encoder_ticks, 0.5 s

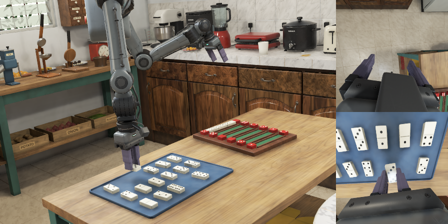R joints 29 104 -117 98 -2 5 -50, 6 -644 882, 1 0 -100, -72 -69 -1, 26. L joints 18 8 -11 103 19 -97 12, 579 255 1057, 41 7 -91, 33 -94 7, 94. Torso joints 722. Base. Camera -57 -2026 1434, 14 95 -27, 98 -17 -8
2376,3236,714,3160,2028,2104,1477,26,2252,2137,1926,3225,2267,946,2183,94,722,0,0,2048

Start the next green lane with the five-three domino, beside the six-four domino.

2377,3257,906,3319,1844,1990,1337,0,2252,2138,1927,3225,2267,946,2183,94,722,0,0,2048
